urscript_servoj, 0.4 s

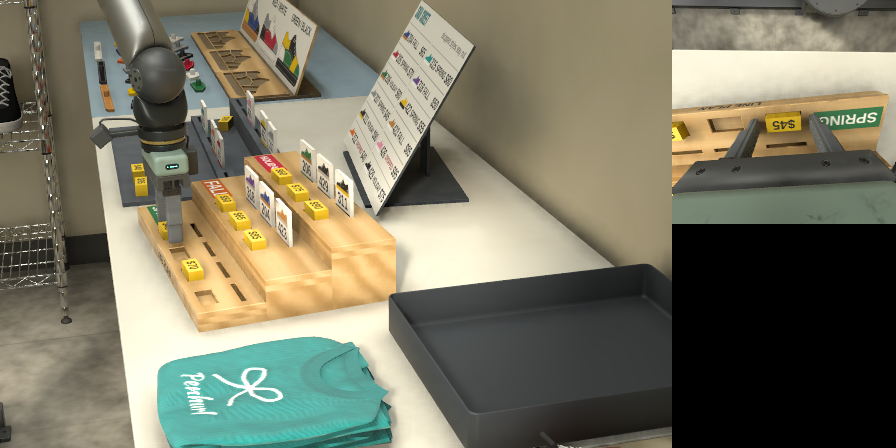R joints 4 54 -33 101 44 38 112, 501 -248 39, 0 0 -100, -10 99 0, 66. Torso joints 577. Base. Camera 403 -1795 612, 20 91 -35, 97 -23 -2
servoj([0.0696, 0.9377, -0.5708, 1.7703, 0.7728, 0.6711, 1.9524])
rq_move(101)
set_torso([0.577])
set_base([0.000, 0.000, 0.0000])

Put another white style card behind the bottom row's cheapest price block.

servoj([0.0566, 0.9165, -0.5842, 1.7743, 0.7567, 0.6882, 1.9580])
rq_move(102)
